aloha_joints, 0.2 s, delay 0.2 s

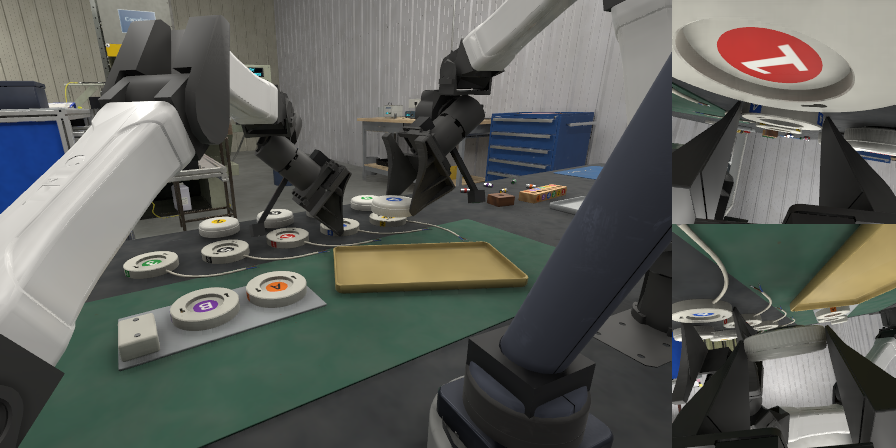R joints 2 15 107 54 37 -85, 395 -175 68, 1 80 -59, -100 1 0, 73. L joints 33 61 43 47 50 -49, 508 -85 12, -4 -73 -68, 100 -4 -1, 75. Camera -116 160 230, 88 -36 -31, -39 -92 -3
[0.570, 1.071, 0.759, 0.822, 0.878, -0.855, 1.00, 0.043, 0.266, 1.863, 0.942, 0.639, -1.483, 0.97]

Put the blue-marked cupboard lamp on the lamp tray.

[0.525, 1.002, 0.786, 0.921, 0.861, -0.914, 1.00, 0.067, -0.113, 2.302, 0.727, 0.708, -1.268, 0.91]
